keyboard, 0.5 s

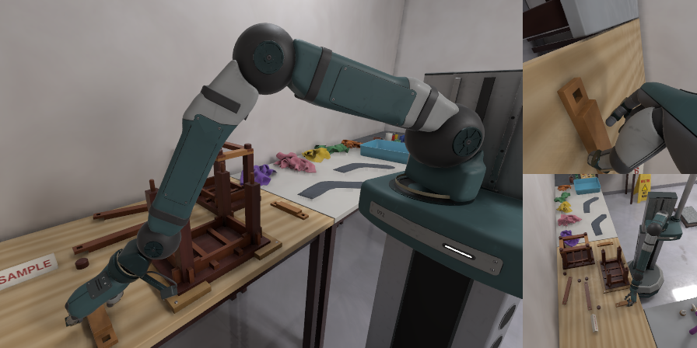R -345 440 399, -41 81 42, -72 0 -69, 27, tips 15 18 125, 15 75 125, 6 43 74. Base. Camera 1267, 0 33 94, 100 0 0

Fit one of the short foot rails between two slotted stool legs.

> f7 x1 thumb 0 4 0 index 0 -3 0
